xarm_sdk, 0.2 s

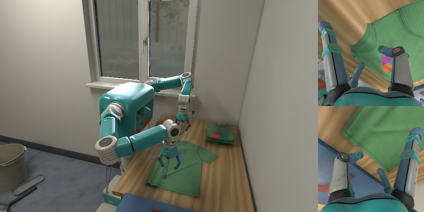R 429 -375 925, 0 0 -100, 100 8 0, 49, tips 0 -31 123, 93 0 111, 0 31 123, -90 0 114. L 398 28 923, 0 0 -100, 100 7 0, 48, tips 0 31 123, 94 0 111, 0 -31 123, -95 0 110. Base. Camera 624 -1112 1560, -31 87 -38, 94 34 3
right.set_servo_cartesian([428.9, -375.4, 924.5, -180.0, 0.0, 94.4])
right.set_gripper_position(329)
right.move_thumb(0.0, -31.2, 122.9)
right.move_index(93.2, 0.0, 111.2)
right.move_middle(0.0, 31.0, 122.9)
right.move_ring(-90.2, 0.0, 113.6)
left.set_servo_cartesian([398.5, 28.4, 923.1, 179.7, 0.1, 94.2])
left.set_gripper_position(324)
left.move_thumb(0.0, 30.7, 123.0)
left.move_index(93.6, 0.0, 110.9)
left.move_middle(0.0, -30.8, 122.8)
left.move_ring(-95.0, 0.0, 109.7)
base.move(0.0, 0.0, 0.0)

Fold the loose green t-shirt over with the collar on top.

right.set_servo_cartesian([451.0, -374.0, 923.6, -180.2, 0.0, 94.4])
right.set_gripper_position(332)
right.move_thumb(0.0, -31.8, 122.8)
right.move_index(96.4, 0.0, 108.1)
right.move_middle(0.0, 31.1, 122.9)
right.move_ring(-94.0, 0.0, 110.2)
left.set_servo_cartesian([420.3, 30.2, 922.7, 179.5, 0.0, 94.2])
left.set_gripper_position(326)
left.move_thumb(0.0, 31.2, 123.1)
left.move_index(96.6, 0.0, 107.9)
left.move_middle(0.0, -31.1, 122.9)
left.move_ring(-96.1, 0.0, 108.8)
